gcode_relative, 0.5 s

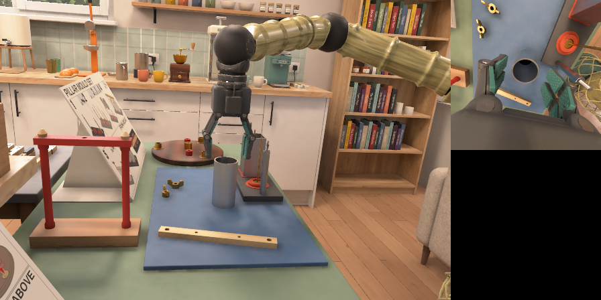R 791 64 143, 0 0 -100, -96 -28 0, 75. Camera 693 849 378, 13 -95 -28, -99 -15 7

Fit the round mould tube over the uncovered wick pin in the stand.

G91 G1 X0.8 Y-0.2 Z-34.0 A-0.2 B0.2 C0.0 S34.4
